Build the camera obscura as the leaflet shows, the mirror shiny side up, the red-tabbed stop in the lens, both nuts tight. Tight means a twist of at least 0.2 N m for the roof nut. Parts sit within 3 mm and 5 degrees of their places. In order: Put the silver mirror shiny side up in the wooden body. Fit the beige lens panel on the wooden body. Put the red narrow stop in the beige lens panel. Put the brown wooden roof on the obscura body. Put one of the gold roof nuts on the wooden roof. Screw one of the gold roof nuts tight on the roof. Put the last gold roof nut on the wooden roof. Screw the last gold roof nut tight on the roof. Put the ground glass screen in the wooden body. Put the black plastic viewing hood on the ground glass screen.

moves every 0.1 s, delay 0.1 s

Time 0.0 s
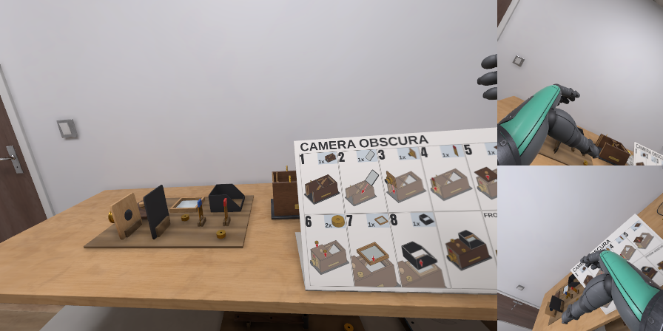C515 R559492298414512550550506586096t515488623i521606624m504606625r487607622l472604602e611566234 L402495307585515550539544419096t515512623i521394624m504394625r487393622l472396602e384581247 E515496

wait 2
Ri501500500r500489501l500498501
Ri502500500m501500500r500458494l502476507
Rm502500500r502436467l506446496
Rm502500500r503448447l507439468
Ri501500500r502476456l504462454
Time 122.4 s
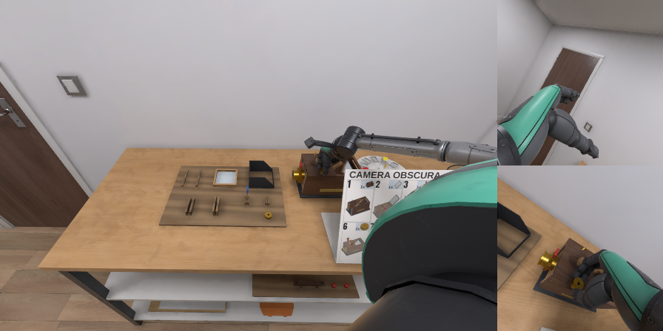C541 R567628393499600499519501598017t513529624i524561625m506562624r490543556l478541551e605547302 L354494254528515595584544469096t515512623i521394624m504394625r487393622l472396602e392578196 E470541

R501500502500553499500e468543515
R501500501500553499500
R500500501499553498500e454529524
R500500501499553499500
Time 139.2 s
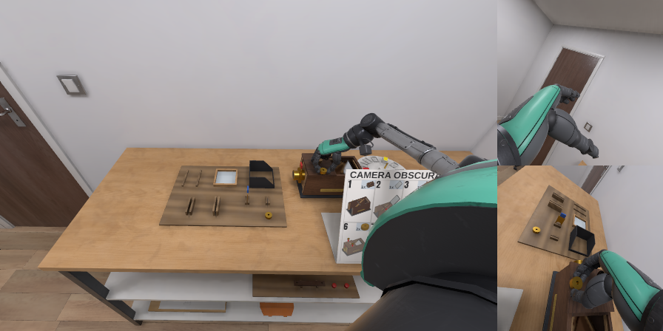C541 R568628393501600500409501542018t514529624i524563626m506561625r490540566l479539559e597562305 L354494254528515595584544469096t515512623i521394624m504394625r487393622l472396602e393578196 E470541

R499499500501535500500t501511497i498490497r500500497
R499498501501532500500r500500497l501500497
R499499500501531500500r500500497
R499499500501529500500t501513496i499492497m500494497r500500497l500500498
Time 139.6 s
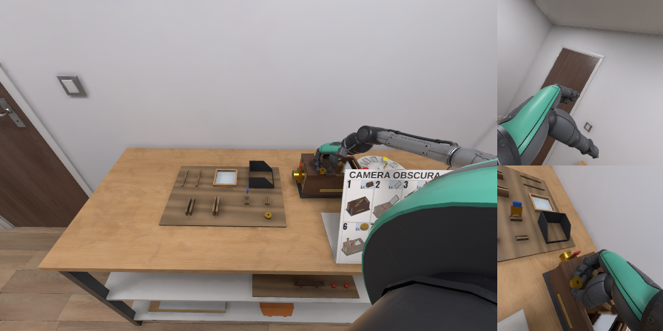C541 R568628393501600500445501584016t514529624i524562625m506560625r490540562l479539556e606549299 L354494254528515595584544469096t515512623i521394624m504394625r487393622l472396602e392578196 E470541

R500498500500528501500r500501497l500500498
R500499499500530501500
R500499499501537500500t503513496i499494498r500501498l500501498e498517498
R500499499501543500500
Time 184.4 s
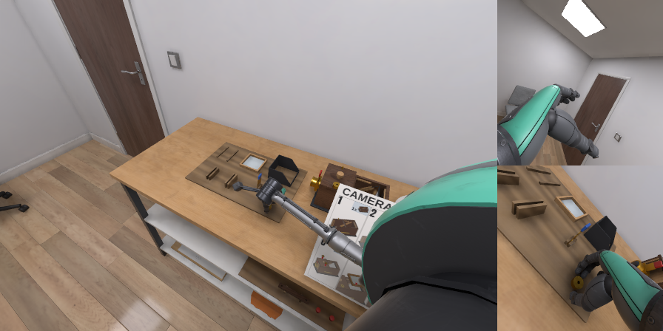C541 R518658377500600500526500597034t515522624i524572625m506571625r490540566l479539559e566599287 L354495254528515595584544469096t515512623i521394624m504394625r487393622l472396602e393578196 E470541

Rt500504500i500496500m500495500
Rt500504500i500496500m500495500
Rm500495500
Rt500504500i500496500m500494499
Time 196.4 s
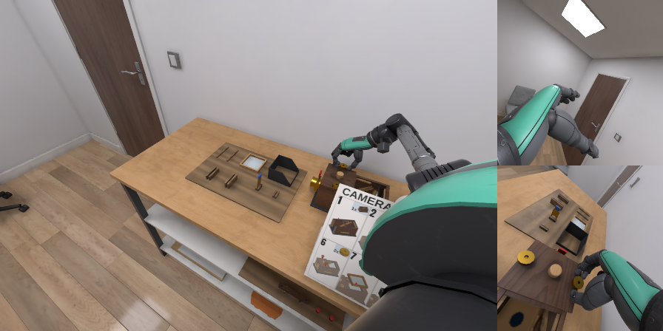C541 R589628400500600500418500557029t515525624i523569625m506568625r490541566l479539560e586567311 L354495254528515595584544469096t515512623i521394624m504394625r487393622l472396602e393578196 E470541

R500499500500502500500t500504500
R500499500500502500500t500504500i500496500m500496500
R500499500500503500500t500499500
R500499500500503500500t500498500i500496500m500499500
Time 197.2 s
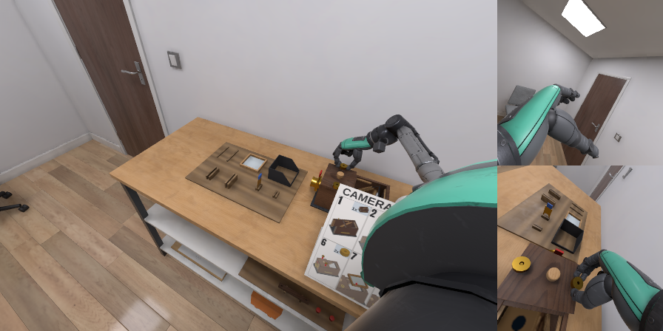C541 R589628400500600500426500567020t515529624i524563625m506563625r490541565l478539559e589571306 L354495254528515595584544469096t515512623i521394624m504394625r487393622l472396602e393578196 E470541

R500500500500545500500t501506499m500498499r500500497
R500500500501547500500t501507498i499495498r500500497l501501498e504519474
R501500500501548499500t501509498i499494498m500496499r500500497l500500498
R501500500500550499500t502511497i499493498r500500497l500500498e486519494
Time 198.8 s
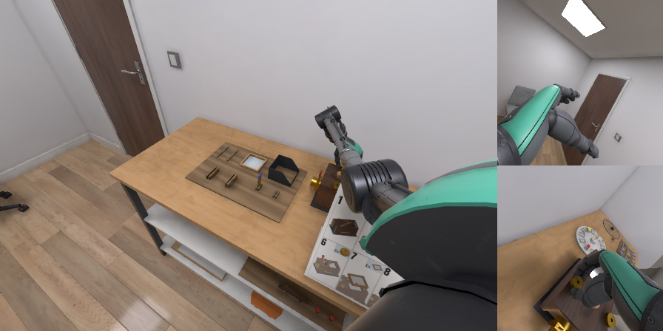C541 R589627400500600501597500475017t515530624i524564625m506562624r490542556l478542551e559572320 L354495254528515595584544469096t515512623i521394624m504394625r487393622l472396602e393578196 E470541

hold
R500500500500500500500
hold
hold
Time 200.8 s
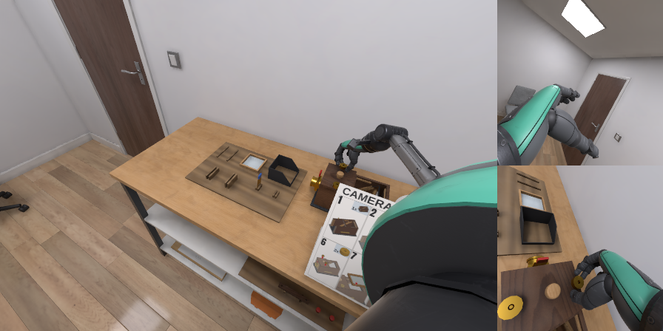C541 R589628400501600499463502593028t515525624i524569625m506568625r490541562l478539556e594578294 L354494254528515595584544469096t515512623i521394624m504394625r487393622l472396602e392578196 E470541

R499499501501462502500r500500502l500500502
R499499501500466501500r500500502l500500501
R499498500500478501500l500500501
R500498500500491500500r500499501
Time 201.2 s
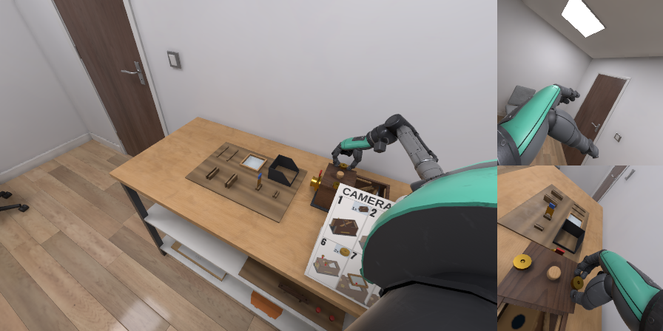C541 R589628400500600500420500560029t515525624i524569625m506569625r490541565l479539559e588569308 L354495254528515595584544469096t515512623i521394624m504394625r487393622l472396602e393578196 E470541

hold
hold
R500500499
hold
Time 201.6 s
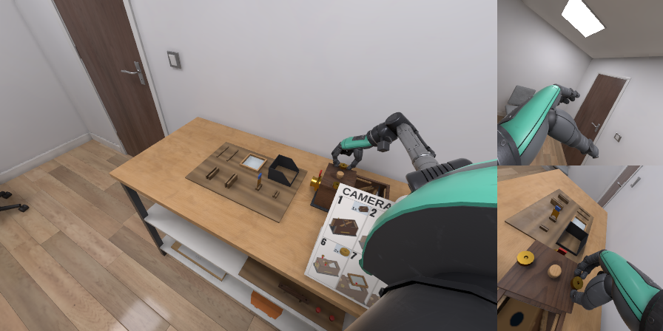C541 R589627400500600500418500557029t515525624i524569625m506569625r490540566l479539560e586567311 L354495254528515595584544469096t515512623i521394624m504394625r487393622l472396602e392578196 E470541

R500500500500501500500t500505500i499495500m500495500
hold
R500499500500502500500t500505500i500495500m500495500
R500499501500503500500t501500500i500495500m500495500
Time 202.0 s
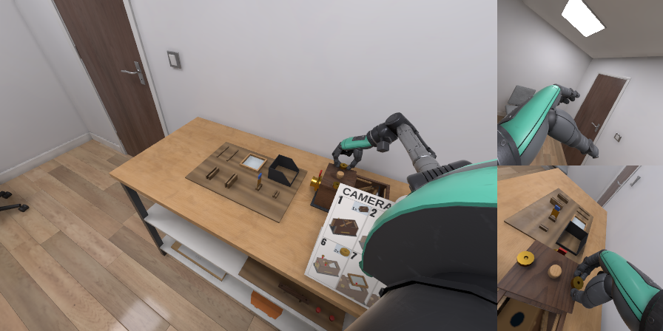C541 R589628400500600500419501558022t515528625i523565625m506565625r490540566l479539560e586567311 L354495254528515595584544469096t515512623i521394624m504394625r487393622l472396602e393578196 E470541

Ri500495500m500495500
R499500500500502500500t500503499i500499499m500499499
R500500500500505500500t500510498i499498499m500498498r500501499l500500499
R501500500501509500500t501516496i499496498m500496497r500500497l501500497
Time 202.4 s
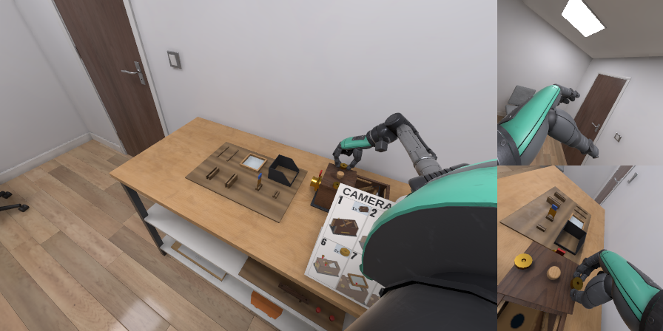C541 R589628400500600500421501561020t515527625i524562625m506563626r490540566l479539560e587568309 L354495254528515595584544469096t515512623i521394624m504394625r487393622l472396602e393578196 E470541

R501499500501517500500t501517495i499494498m500494497
R501500500500532500500r500500497l501501497
R500500501500543499500i499493498m500493498r500500497l501501497
R500500500500547499500t502514496e507518471
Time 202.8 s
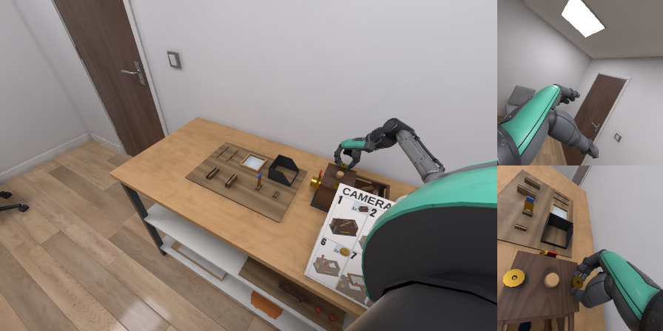C541 R589628400500600499448501585017t515530624i524563625m506563625r490540562l479539556e592574301 L354495254528515595584544469096t515512623i521394624m504394625r487393622l472396602e393578196 E470541

R500500500501548500500r500500497l500500498
R500500501501549500500r500501497l500500498
R500500501500550499500e482517500
R500500500500550499500r500501498l500501498
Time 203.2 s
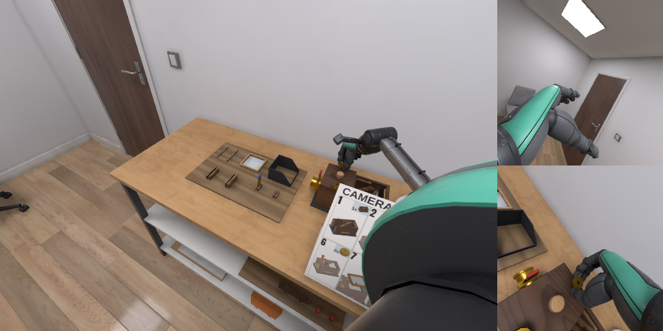C541 R589628400500600500517500598017t514530624i524562625m507562625r490540559l479540553e593581291 L354495254528515595584544469096t515512623i521394624m504394625r487393622l472396602e393578196 E470541

R500500500500551499500
R500501500499551499500
R500501500499550499500r500501499l500501499
R499501500499550499500
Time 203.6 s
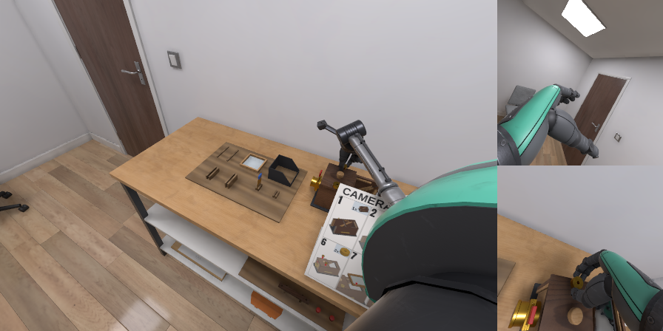C541 R589628400500600501580500560017t514529624i524562625m507562625r490541557l478541552e581586297 L354495254528515595584544469096t515512623i521394624m504394625r487393622l472396602e393578196 E470541

R499501500499550499500
R499500500498545500500t503515496r500501499
R499500500498540500500
R498501499499530500500
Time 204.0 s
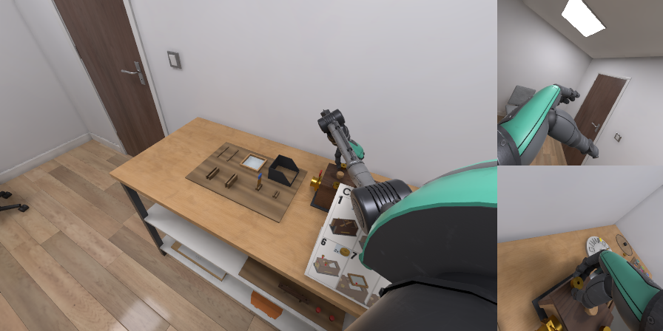C541 R589628400500600501600500494017t514529624i524561625m507562625r490542556l478542551e565580313 L354495254528515595584544469096t515512623i521394624m504394625r487393622l472396602e393578196 E470541

R498500499499515500500
hold
R499501499
R499501499499500500500t504510498i498495499m499495498
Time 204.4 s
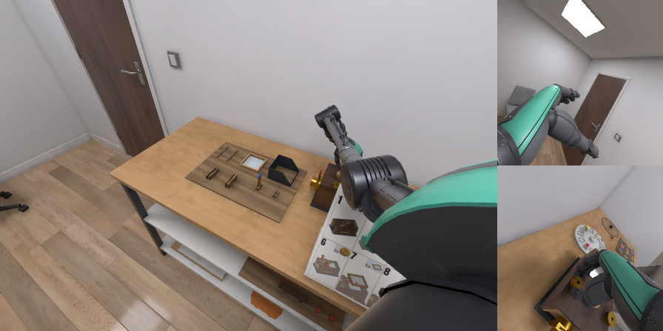C541 R589627400500600501597500474017t514530624i524562625m507562625r490543556l478542551e559571321 L354495254528515595584544469096t515512623i521394624m504394625r487393622l472396602e393578196 E470541

Rt504511497
Rt503512497i498494498
R499501500500497500500t501507499i499496499m500497499
R500501500500492500500t499500500i500499500m501500500e501513492
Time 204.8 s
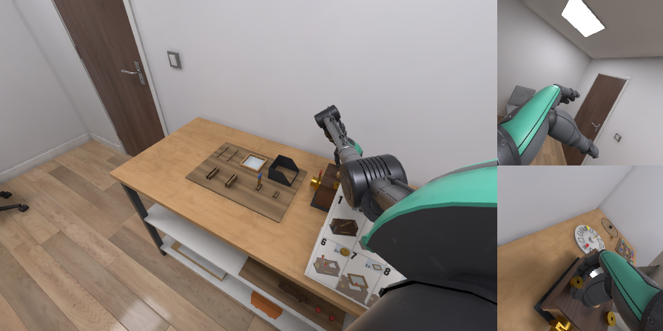C541 R589627400500600500597500475017t516530624i524563626m506562625r490543556l478542551e559571321 L354495254528515595584544469096t515512623i521394624m504394625r487393622l472396602e393578196 E470541

R500501500500482501500t499499500i501500500m501501500
R501501500500468501500t499498500i501501500m500502500
R501501500499457501500t499498500i500502500m500502500
R501500500499451500500t499498500i500503500m500502500
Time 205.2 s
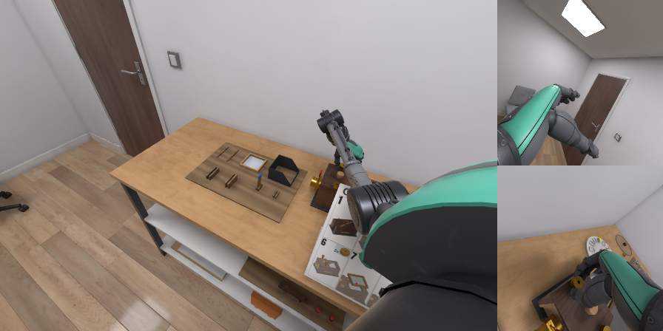C541 R589628400500600500599500510022t515528625i525564626m506564625r490543556l478542551e563580313 L354495254528515595584544469096t515512623i521394624m504394625r487393622l472396602e393578196 E470541

R501499500500449501500t500496500i500504500m500504500
R501498500501449501500t500498500r500498502l500499502e539508466
R501498500501448501500r500498506l501497503
R500499501500448501500i499501500r500500505l501498505
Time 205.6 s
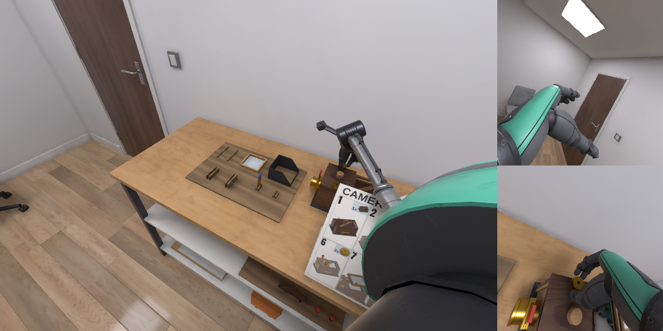C541 R589628400501600500565500576028t515525625i524568626m506568626r490541557l478541552e578588298 L354495254528515595584544469096t515512623i521394624m504394625r487393622l472396602e393578196 E470541

R500498501500449501500r500500503
R500499501500449502500r500500502l500500502
R500499501500448502500r500500502l500500502
R501498501501449502500r500500502
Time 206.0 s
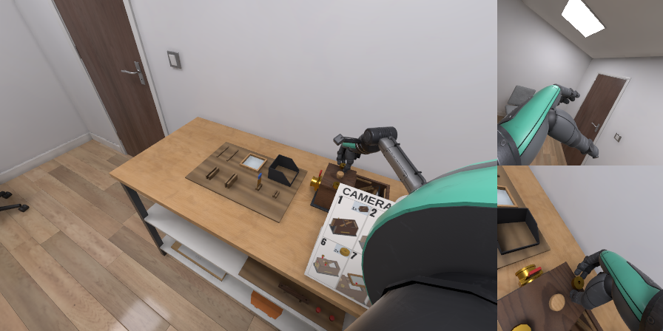C541 R589628400501600498484502599029t515525625i523569626m506569626r490541562l479539556e592581293 L354494254528515595584544469096t515512623i521394624m504394625r487393622l472396602e392578196 E470541

R500497501501451502500r500500502l500500502
R500498501501457502500r500500502l500500502
R499499501500463502500
R499499500500470501500r500499502
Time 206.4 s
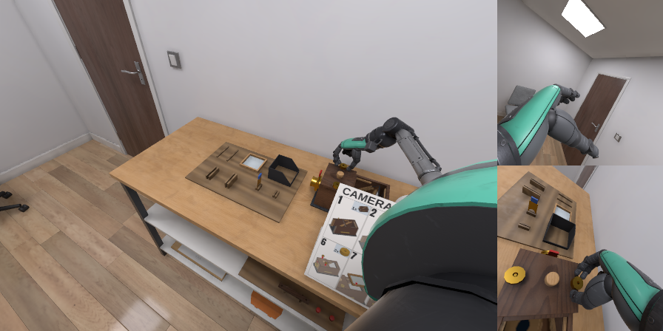C541 R589628400501600500432501574029t515525625i523569626m506569626r490541565l478539559e590574302 L354494254528515595584544469096t515512623i521394624m504394625r487393622l472396602e392578196 E470541

R500498500500483501500
hold
R500499499
hold
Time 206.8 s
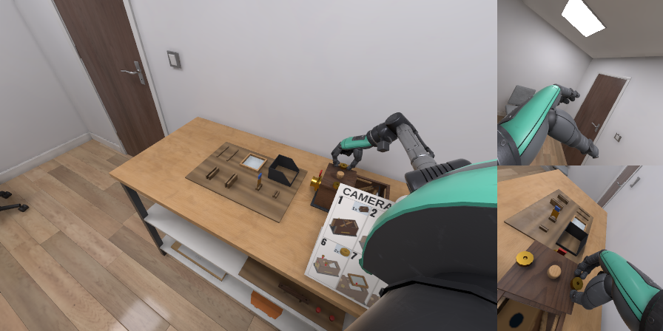C541 R589628400500600500418500557029t515525625i523569626m506569626r490540566l478539559e586567311 L354495254528515595584544469096t515512623i521394624m504394625r487393622l472396602e393578196 E470541

hold
R501500500500501500500t500505500i500495500m500496500
R501500500500502500500t500506500i500494500m500495500
R500500500500502500500t500506500i500493500m500495500
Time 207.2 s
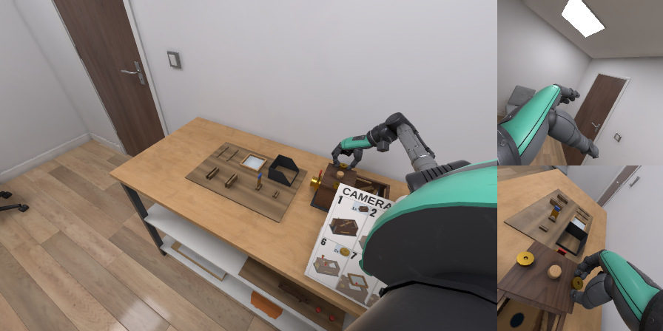C541 R589628400500600500419500558025t515527625i524567626m506567626r490540566l478539559e586567311 L354495254528515595584544469096t515512623i521394624m504394625r487393622l472396602e393578196 E470541

R500499501501502500500t500501500i500493500m500494500
R500500501500503500500i500498499m500494499
R500500500500503500500m500494500
R500500500500507500500t500508498i499495499m500499499
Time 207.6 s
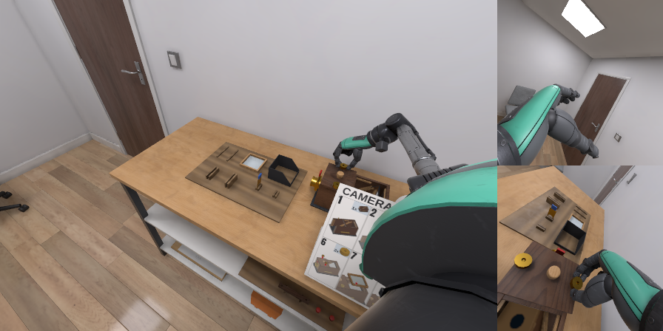C541 R589627400500600500421500561020t515527625i524562626m506561626r490540566l478539559e587568310 L354494254528515595584544469096t515512623i521394624m504394625r487393622l472396602e393578196 E470541

R501500500500514500500t501514497i499493499m500497498r500500498l501500498
R502500500500529499500t501515496i499493498r500500497
R502500500500542499500t502515496i499493498m500495498l501501497
R501500500500548499500t502515496i499492498r500500497
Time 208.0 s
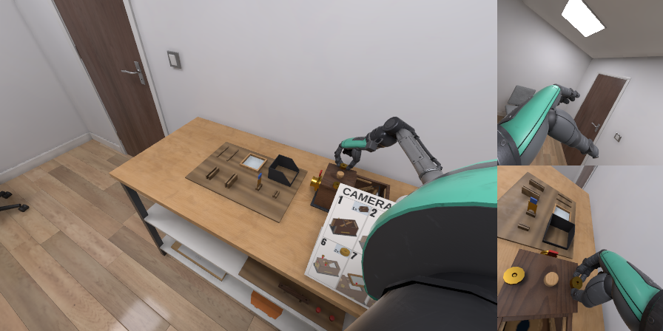C541 R589628400500600499452501588017t514529625i524562626m506561625r491540564l479539557e593576298 L354495254528515595584544469096t515512623i521394624m504394625r487393622l472396602e393578196 E470541

R500500500501548499500t502516495i498490497m499493497r500500497l500500498
R500500500501549499500l500500498
R500501500500550500500t503517495r500500497l500500498
R500501500500550500500l500501498
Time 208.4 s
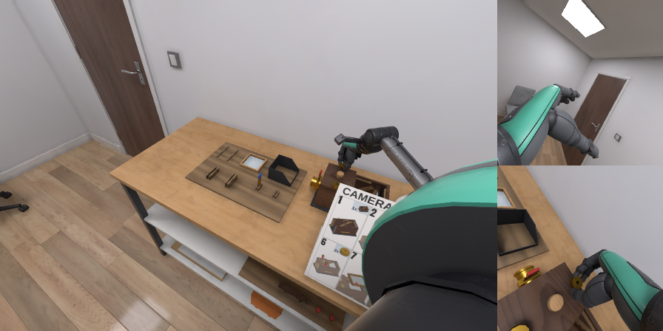C541 R589628400500600500514500599017t514529625i524562626m506561625r491540561l479540555e594580291 L354494254528515595584544469096t515512623i521394624m504394625r487393622l472396602e393578196 E470541

R500500500500550499500m500495498r500500497l500501498
R500501500500551499500
R500501500499551499500
R500501500499551499500r499501499l500501498
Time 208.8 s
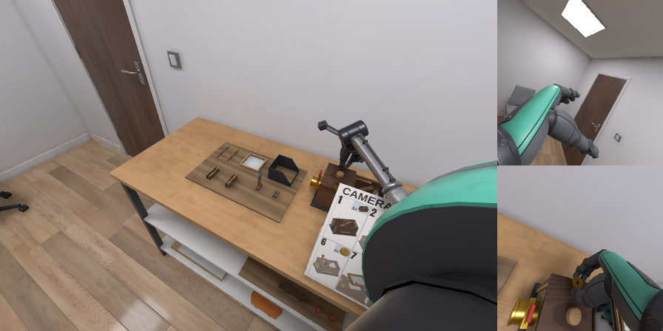C541 R589627400499600501578500563017t514529625i524561626m506560625r491540558l479541552e583585297 L354495254528515595584544469096t515512623i521394624m504394625r487393622l472396602e393578196 E470541

R499501501499550499500
R499501501498545499500
R499501500498540500500r500501499
R499501500499533500500
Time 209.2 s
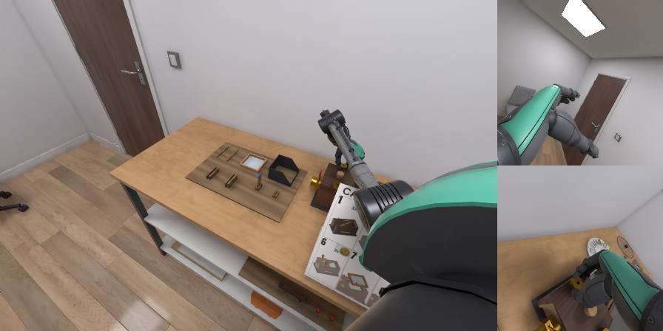C541 R590627400500600501600500498017t513529625i524561626m506561625r490541557l478542551e566580312 L354495254528515595584544469096t515512623i521394624m504394625r487393622l472396602e393578196 E470541

R499501500499519500500
Rt506517495r500502499
hold
hold
